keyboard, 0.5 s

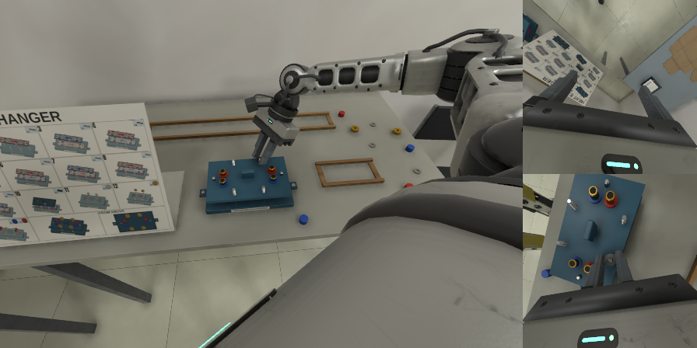R -3 427 391, -39 88 -27, -58 0 81, 21. L -516 -23 8, 0 100 0, -81 0 -59, 110. Base. Head -36 52. Camera 1329, 0 79 61, 100 0 0

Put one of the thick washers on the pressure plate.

R> f7 z15
